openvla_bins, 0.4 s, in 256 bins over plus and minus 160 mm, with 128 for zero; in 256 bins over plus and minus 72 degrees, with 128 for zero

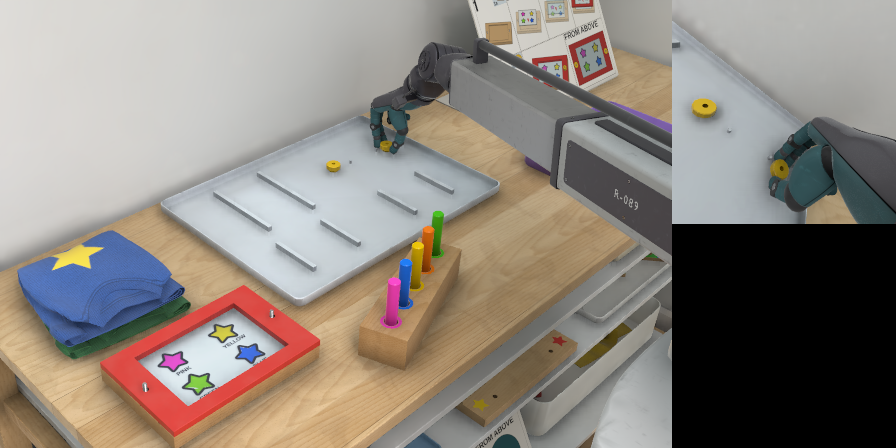R 99 -156 1693, -2 83 56, -64 -44 63, 20, tips 15 29 122, 24 64 123, 6 64 123, -8 29 71, -16 30 62. Base. Camera 842, 3 -83 -56

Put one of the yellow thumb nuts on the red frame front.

128 120 123 128 128 128 13 128 128 128 128 128 128 128 128 128 128 127 125 128 128 128 128 128 128
